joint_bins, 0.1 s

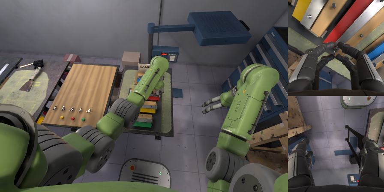R joints 18 -32 97 51 111 158 3, 434 -311 203, 0 0 -100, 0 100 0, 126, tips 18 -74 147, 18 74 147, -18 74 147, -18 -74 147. L joints -20 23 34 39 40 -118 -77, 585 15 61, 0 0 -100, 73 69 0, 5, tips 19 10 148, 18 -11 147, -18 -12 147, -18 8 147. Torso joints 748. Base. Camera 103 10 780, 52 9 -85, 17 -99 0

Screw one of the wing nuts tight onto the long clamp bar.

128 129 126 129 129 127 129 255 128 128 128 128 128 128 128 128 128 128 128 128 128 130 127 126 132 124 177 34 128 129 128 128 128 128 128 127 128 128 128 128 129 128 128 128
